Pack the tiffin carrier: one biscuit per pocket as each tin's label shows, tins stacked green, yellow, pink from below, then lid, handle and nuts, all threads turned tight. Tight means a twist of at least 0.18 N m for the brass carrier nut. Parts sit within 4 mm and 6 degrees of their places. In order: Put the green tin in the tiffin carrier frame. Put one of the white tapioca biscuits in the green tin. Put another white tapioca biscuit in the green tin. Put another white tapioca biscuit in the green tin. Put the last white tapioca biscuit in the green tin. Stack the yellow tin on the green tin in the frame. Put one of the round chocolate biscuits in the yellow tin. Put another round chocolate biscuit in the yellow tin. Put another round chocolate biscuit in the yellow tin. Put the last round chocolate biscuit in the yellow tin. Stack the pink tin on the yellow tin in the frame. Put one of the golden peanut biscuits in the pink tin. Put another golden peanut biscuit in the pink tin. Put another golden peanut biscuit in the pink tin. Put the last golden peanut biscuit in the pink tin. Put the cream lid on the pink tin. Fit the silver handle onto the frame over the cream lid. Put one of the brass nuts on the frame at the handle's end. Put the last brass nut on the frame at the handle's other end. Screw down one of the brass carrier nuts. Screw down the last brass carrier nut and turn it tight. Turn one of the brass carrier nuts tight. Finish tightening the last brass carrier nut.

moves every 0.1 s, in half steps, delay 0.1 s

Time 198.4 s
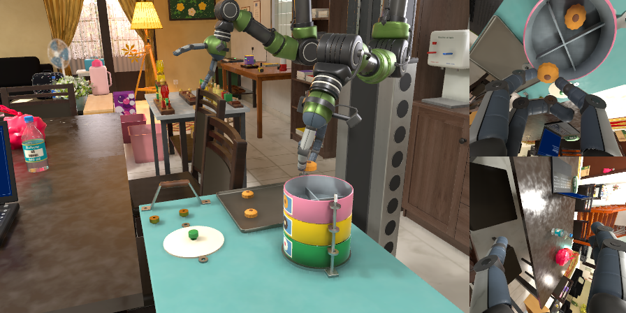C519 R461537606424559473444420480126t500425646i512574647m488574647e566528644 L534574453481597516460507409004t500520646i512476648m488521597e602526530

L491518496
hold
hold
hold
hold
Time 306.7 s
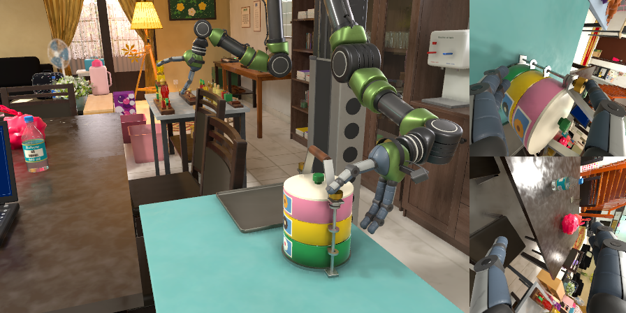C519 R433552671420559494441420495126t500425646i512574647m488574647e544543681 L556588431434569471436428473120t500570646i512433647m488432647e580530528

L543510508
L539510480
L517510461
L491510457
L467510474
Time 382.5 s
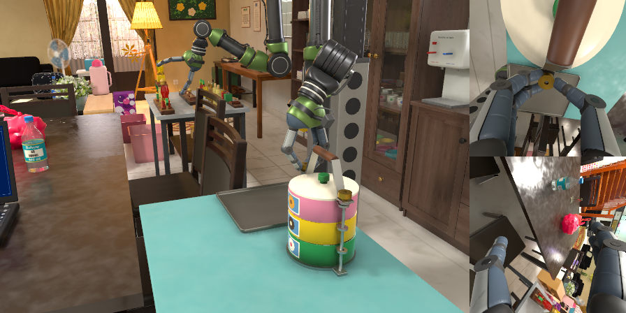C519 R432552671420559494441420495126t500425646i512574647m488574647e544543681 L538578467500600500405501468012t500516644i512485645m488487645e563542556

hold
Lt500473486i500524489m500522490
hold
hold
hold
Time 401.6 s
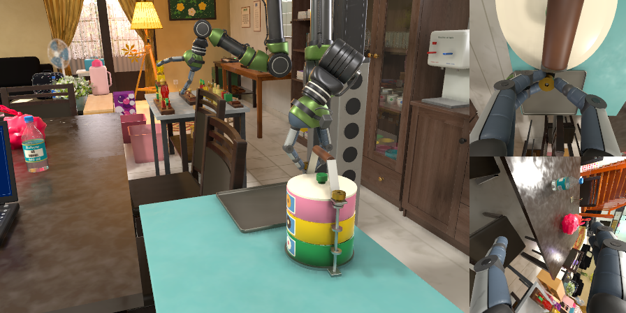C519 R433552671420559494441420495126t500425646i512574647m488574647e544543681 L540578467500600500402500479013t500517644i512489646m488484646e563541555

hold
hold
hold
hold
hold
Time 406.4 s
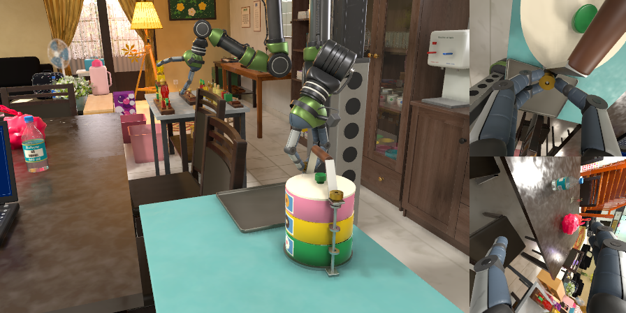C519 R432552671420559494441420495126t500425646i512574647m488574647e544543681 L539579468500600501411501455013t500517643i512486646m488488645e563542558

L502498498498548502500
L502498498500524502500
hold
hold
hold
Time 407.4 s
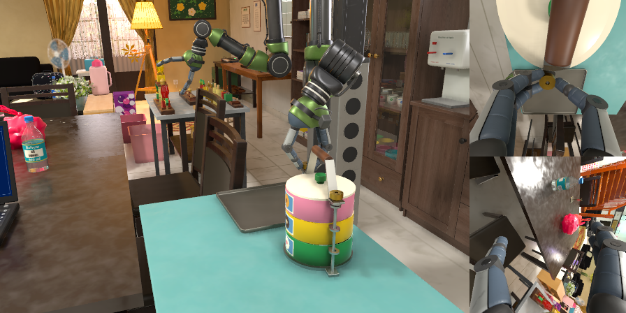C519 R432552671420559494441420495126t500425646i512574647m488574647e544543681 L540578468500600501404500472016t500519644i512485646m488486646e563542557

L502498500498382500500t500503500i500496500m500497500
L502498500498408502500
L500496500
Lt500499500
Lt500497499m500501499
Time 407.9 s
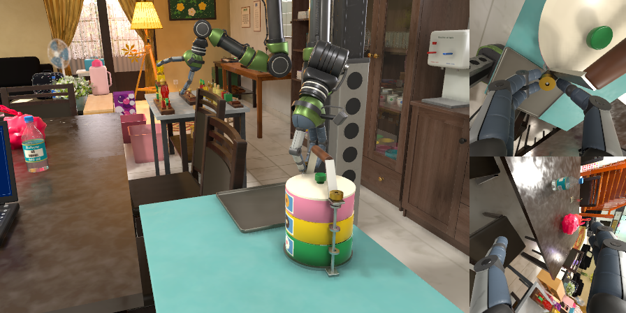C519 R432552671420559494441420495126t500425646i512574647m488574647e544543681 L540578467500600500436500423024t500523644i512481646m488481647e563543564

hold
hold
Lt500500502i500504500m500499500
Li500505500
Lt500499502
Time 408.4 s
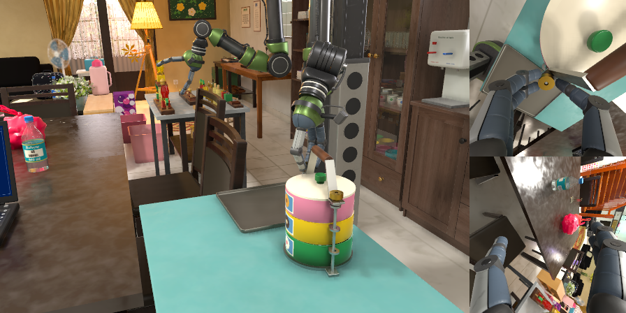C519 R432552671420559494441420495126t500425646i512574647m488574647e544543681 L540578467500600500438500422022t500521645i512484647m488480646e563543564

Lt500497501i500501500
Lt500496500i500500499
Lt500495500i500499500
Lt500494500
Lt500494500
Lt500494497i500506498m500504499
L503500503t500482491i500516494m500514495
Lt500472483i500525488m500523490
Lt500470482i500525488m500524490
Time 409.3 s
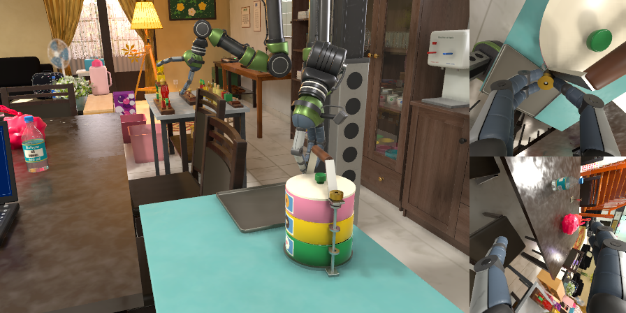C519 R432552671420559494441420495126t500425646i512574647m488574647e544543681 L539578467499600500437500422014t500515645i512485646m488482645e563543564

Li500525488
hold
L503496505500508500500
L503498505500542500500
L503498505500574500500
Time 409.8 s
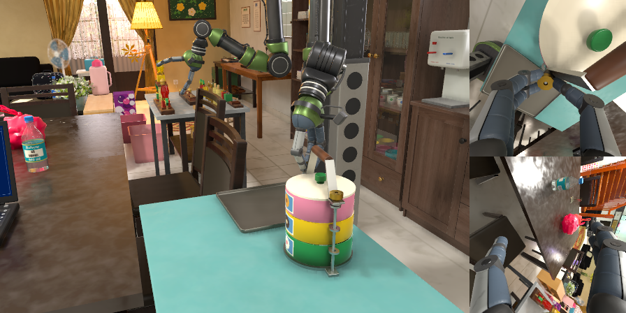C519 R432552671420559494441420495126t500425646i512574647m488574647e544543681 L539579467500600500434500425013t500515644i512485646m488483645e563543563

L503498503500572500500
L503496503498550502500
hold
Li500518492m500525489
Li500514494
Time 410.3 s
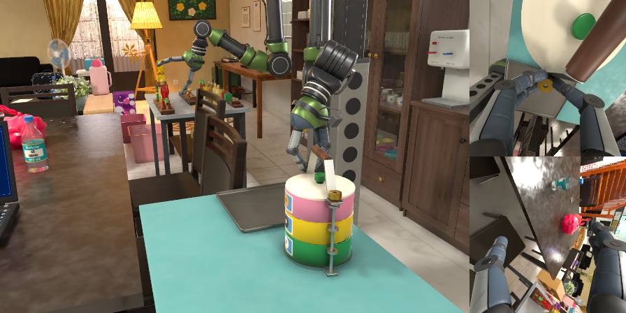C519 R433552671420559494441420495126t500425646i512574647m488574647e544543681 L540579467500600500414500449010t500514644i512492644m488482646e563542560

L500496508500502500500
L500498508500508500500
L500498508500538500500
L500498508500568500500
L501498506500568500500
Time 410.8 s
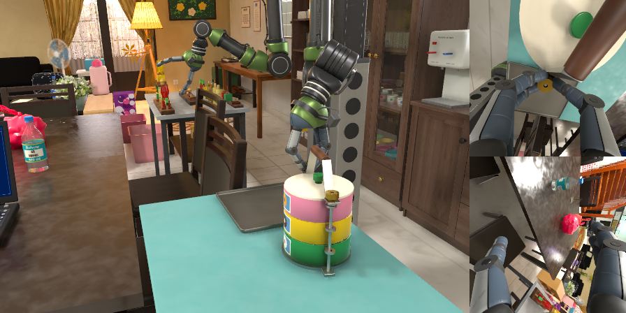C519 R432552671420559494441420495126t500425646i512574647m488574647e544543681 L540578467500600500408500461011t500514644i512491645m488482646e563542558

hold
Li500518491m500526488
hold
hold
hold
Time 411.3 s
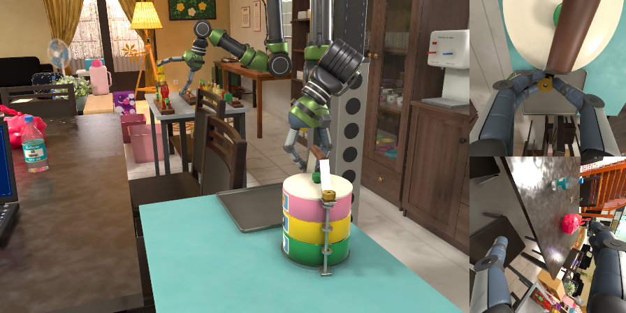C519 R433552671420559494441420495126t500425646i512574647m488574647e544543681 L540578468501600500402501479012t500514644i512488645m488482646e563542555

hold
hold
hold
hold
hold
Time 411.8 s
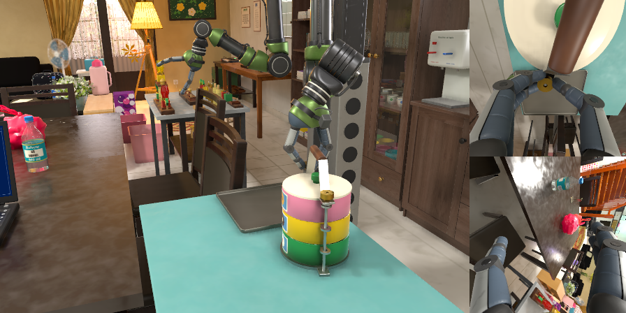C519 R433552671420559494441420495126t500425646i512574647m488574647e544543681 L540578468501600500402501479012t500514644i512488645m488482646e563542555

hold
hold
Lt500472485m500527487
hold
hold
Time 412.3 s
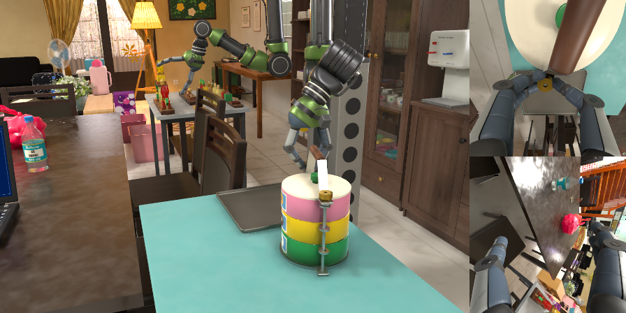C519 R433552671420559494441420495126t500425646i512574647m488574647e544543681 L540578467501600500402501480011t500514644i512489645m488482646e563542555

hold
hold
hold
hold
hold
hold
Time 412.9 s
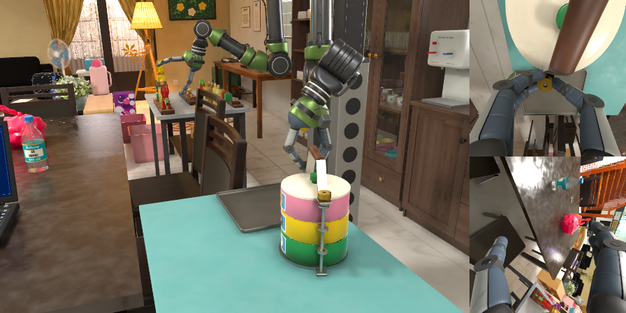C519 R433552671420559494441420495126t500425646i512574647m488574647e544543681 L540578467500600500402500480011t500514644i512489645m488481646e563542555

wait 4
Lt500473485i500518492m500528486
hold
hold
hold
Lt500477488i500515494m500525488
L502496502t500490496i500506498m500511496
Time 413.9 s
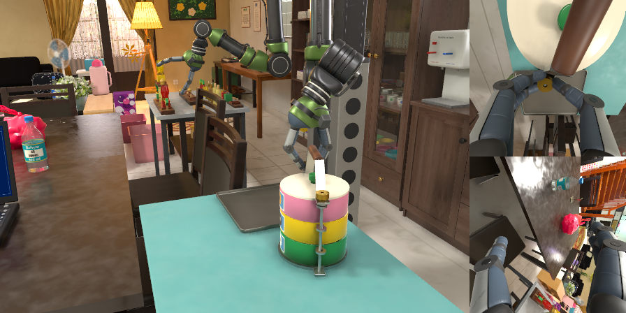C519 R433552671420559494441420495126t500425646i512574647m488574647e544543681 L540578467500600500402500480011t500514644i512489645m488481646e563542555

Lt500501500i500499500m500499500
Lt500502500i500498500m500498500
Lt500503500i500497500m500498500
Lt500503500i500496500m500497500
Lt500507501i500491501m500495500
Lt500507501i500489501
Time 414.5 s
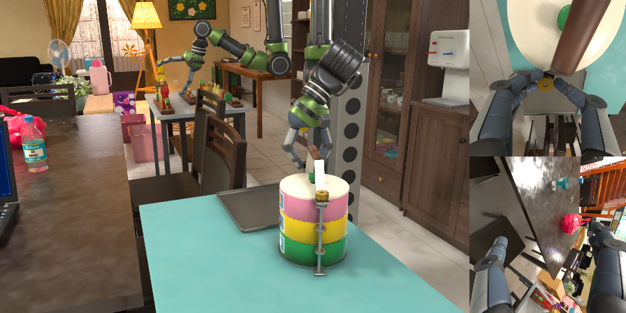C519 R432552671420559494441420495126t500425646i512574647m488574647e544543681 L540578467500600500402500481022t500520644i512483645m488476646e563542555

Li500491501m500499500
L502492502i500496501
L502474502t500502500
L501450496500502500500
L500426482500506500500
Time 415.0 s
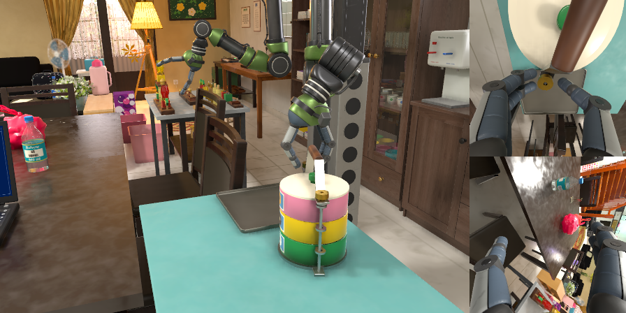C519 R432552671420559494441420495126t500425646i512574647m488574647e544543681 L540576467500600500402500481033t500525645i512475647m488475646e563541554

L501412461500510500500
L502410431500516500500
L501422404502520500500
L500442383502522500500
L501470371500524500500
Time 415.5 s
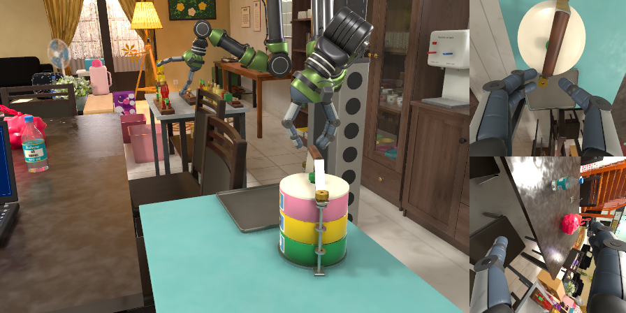C519 R432552671420559494441420495126t500425646i512574647m488574647e544543681 L539562457500600500401500489033t500526645i512475647m488475646e563538542

L501502369500524500500
L500530375500524500500
L501554387498522502500
L501566408498520502500
L500566436498516502500
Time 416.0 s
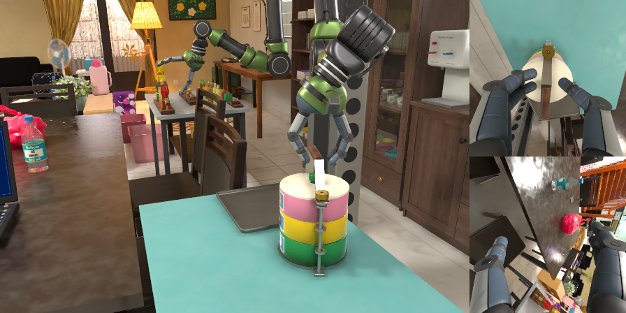C519 R433552671420559494441420495126t500425646i512574647m488574647e544543681 L540566430500600501400500506033t500526645i512475647m488475646e562522515

L500556463
L501536486
L501518496498502500500
hold
hold
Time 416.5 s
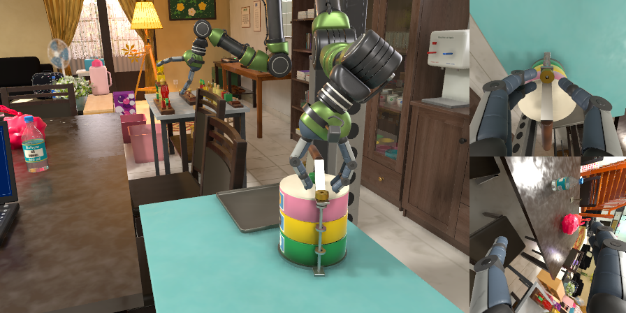C519 R433552671420559494441420495126t500425646i512574647m488574647e544543681 L539574426500600501401500510033t500526645i512475647m488475646e562518510

L502498502
hold
L502500502
L502510502
L502518500
L502524500
L502522500
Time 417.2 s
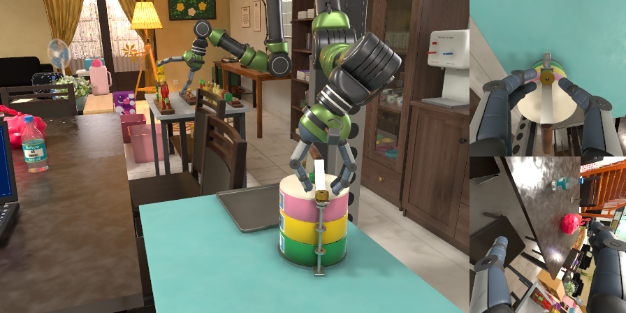C519 R433552671420559494441420495126t500425646i512574647m488574647e544543681 L539575425500600500401500510033t500526645i512475647m488475646e562518510

L502514502498500500500
hold
L501502504
hold
hold
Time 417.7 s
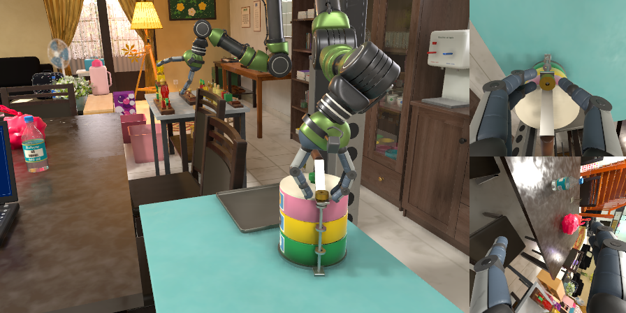C519 R433552671420559494441420495126t500425646i512574647m488574647e544543681 L540578425500600500401500510033t500526645i512475647m488475646e562518510

L502498502
Lt500496500i500505500m500505500
hold
Lt500496500i500505500m500505500
Lt500496500i500505500m500505500
Lt500496500i500505500m500505500
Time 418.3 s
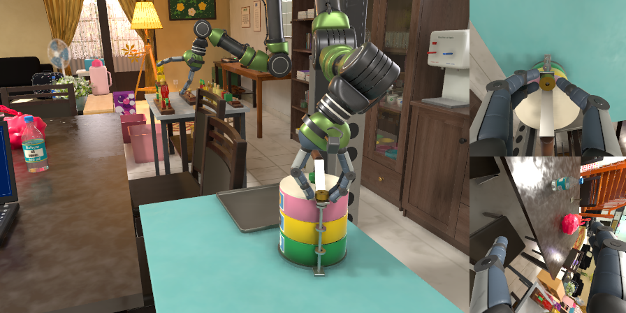C519 R433552671420559494441420495126t500425646i512574647m488574647e544543681 L540578425500600500401500510024t500522645i512480647m488480646e562518510

Lt500496500i500505500m500505500
Lt500501500i500505500m500505500
Li500505500m500499500
Lt500496499i500502499m500503499
Lt500483493i500510495m500512495
Lt500474488i500516492m500519492
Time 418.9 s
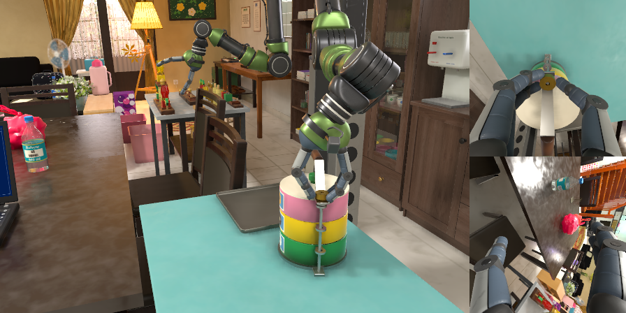C519 R433552671420559494441420495126t500425646i512574647m488574647e544543681 L540578425500600500401500510017t500520645i512486647m488484647e562518510

Lt500477489
Lt500475488i500517492m500521491
Lt500473486i500520491m500523489
L502496502500512500500t500470484i500522489m500525488
L502496502500544500500
L501496504500566500500i500521490
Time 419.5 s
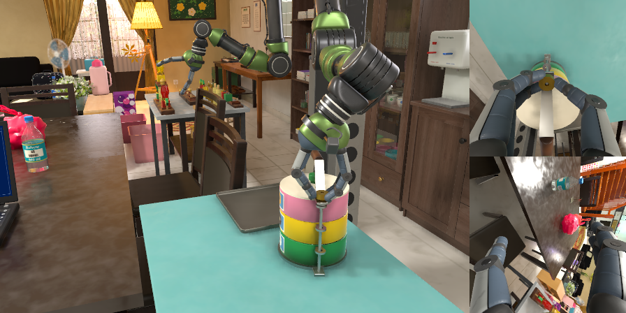C519 R432552671420559494441420495126t500425646i512574647m488574647e544543681 L539578425500600500401500513013t500517644i512488645m488485646e561517509

L501496504500558502500t500471484m500525488
L502496502
hold
Li500523489m500523489
L502496500500504500500
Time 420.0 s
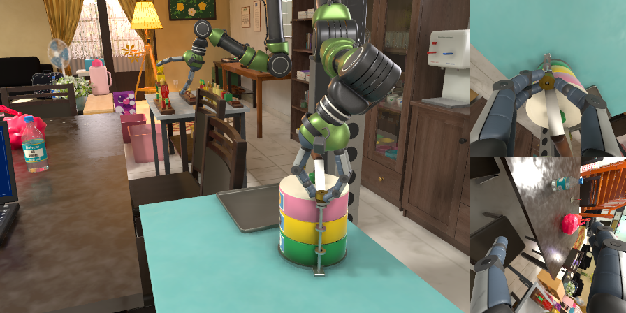C519 R433552671420559494441420495126t500425646i512574647m488574647e544543681 L539578426500600500408500540013t500517644i512487646m488487646e561513505

hold
hold
L502498500500534500500
L502498500500562500500
L502498500500562500500
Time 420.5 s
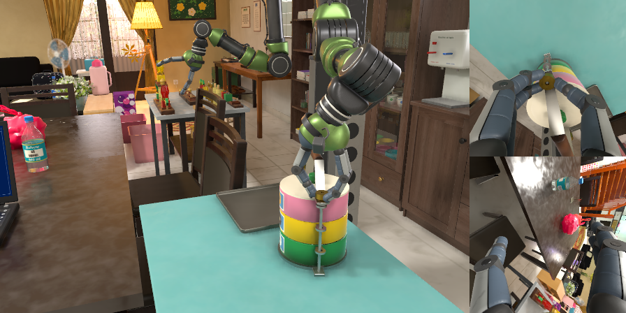C519 R432552671420559494441420495126t500425646i512574647m488574647e544543681 L540578426500600500411500546013t500517644i512486646m488487646e560510502

L500498500500544502500i500525487m500522489
hold
hold
hold
hold
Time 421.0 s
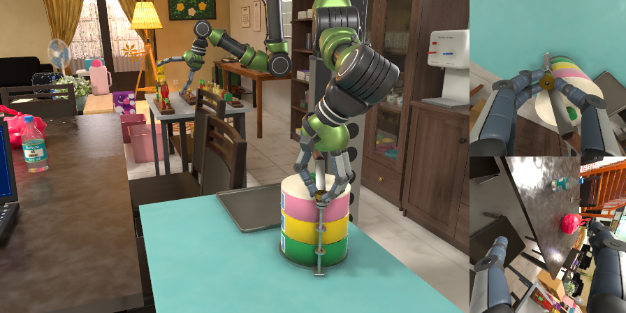C519 R433552671420559494441420495126t500425646i512574647m488574647e544543681 L540579426500600500424500565013t500517644i512487646m488487646e559506499

L500496500t500477489i500519492m500517492
L502494500t500492497i500507498m500506498
Lt500501500i500499500m500499500
Lt500502500i500498500m500498500
Lt500502500i500497500m500497500
Lt500503500i500496500m500497500
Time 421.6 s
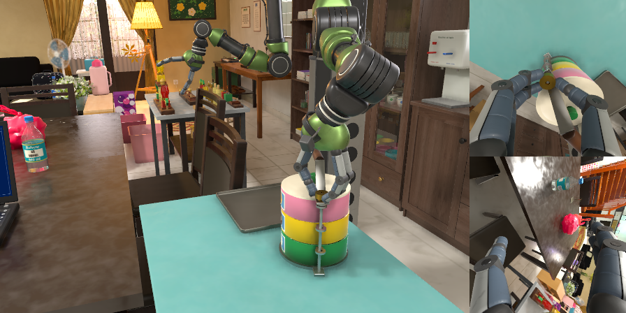C519 R433552671420559494441420495126t500425646i512574647m488574647e544543681 L540578426500600500424500565018t500520644i512485646m488484646e559506499

Lt500506500i500492500m500492500
Lt500506501m500491500
Lt500502501m500494500
Li500497500
Lt500499500
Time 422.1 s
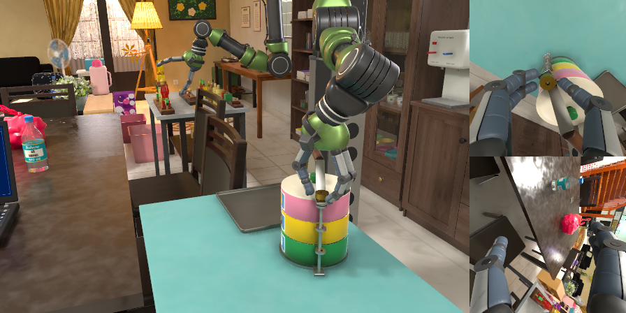C519 R433552671420559494441420495126t500425646i512574647m488574647e544543681 L540578426500600500424500565032t500525645i512476646m488475646e559506499

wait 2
L501480504t500504500i500496500m500497500
L501460504
L497442503500494500500
L490432500500488500500
L472432496500476500500
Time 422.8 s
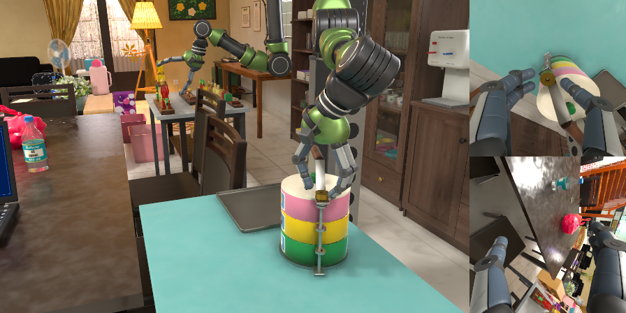C519 R433552671420559494441420495126t500425646i512574647m488574647e544543681 L539573426500600500424500565039t500529645i512472646m488473646e559508500

L455438490500466500500
L442446487500458500500
L436454485500454500500
L435458487500452500500
L437460490500450500500
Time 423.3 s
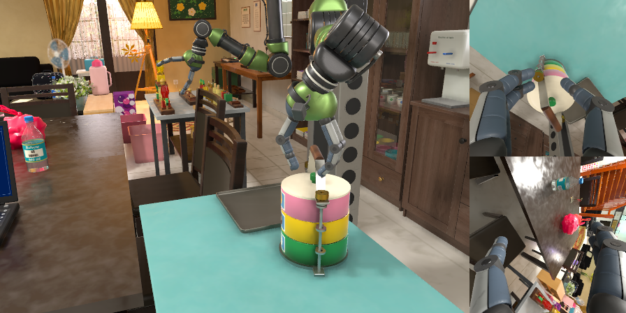C519 R432552671420559494441420495126t500425646i512574647m488574647e544543681 L530562423500600500411500545040t500529645i512472646m488472646e556508501

L441456497500450502500
L447450506498450502500
L466446523498450502500
L487442540498452502500
L510446554500456500500
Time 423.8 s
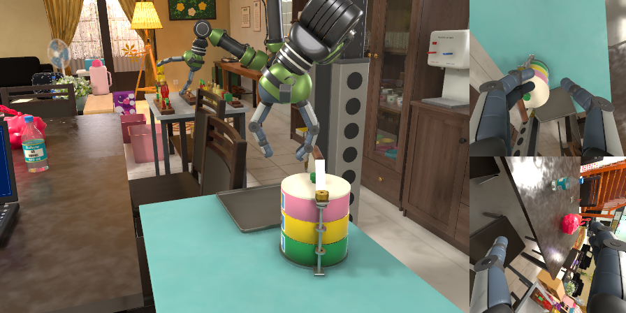C519 R432552671420559494441420495126t500425646i512574647m488574647e544543681 L520554423500600500401500513040t500529645i512472646m488472646e553513506

L528452564500462500500
L543458571500474500500
L552464576
L548478568
L537494554502498500500
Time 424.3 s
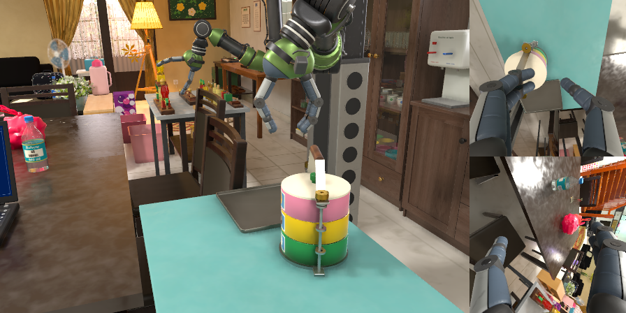C519 R433552671420559494441420495126t500425646i512574647m488574647e544543681 L526545435500600499400500493040t500529645i512472646m488472646e556523516

L523504534
hold
hold
hold
hold
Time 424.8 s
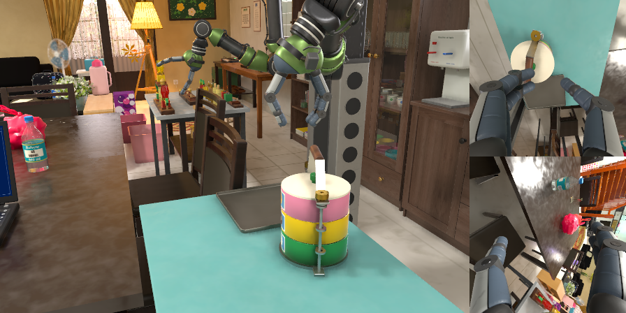C519 R432552671420559494441420495126t500425646i512574647m488574647e544543681 L529546440500600500400500493040t500529645i512472646m488472646e558526519

hold
hold
hold
hold
hold
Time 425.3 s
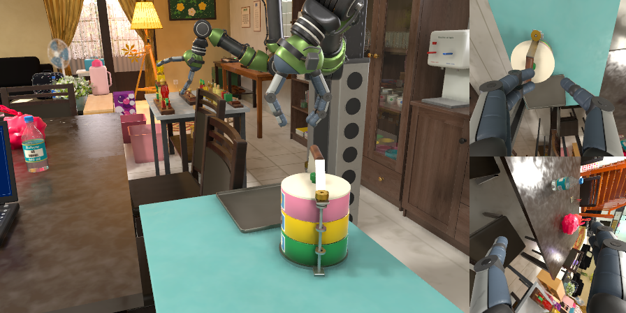C519 R433552671420559494441420495126t500425646i512574647m488574647e544543681 L529546440500600500400500493040t500529645i512472646m488472646e558526519

hold
hold
hold
hold
hold
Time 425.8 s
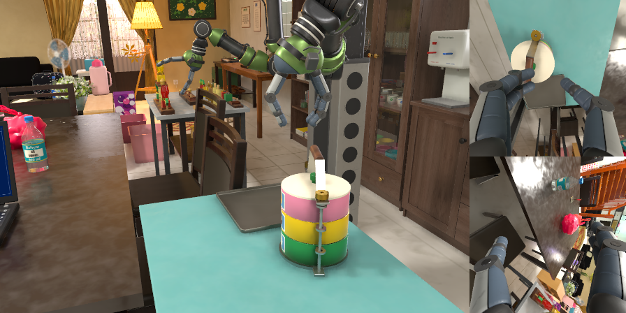C519 R433552671420559494441420495126t500425646i512574647m488574647e544543681 L529546440500600500400500493040t500529645i512472646m488472646e558526519

done
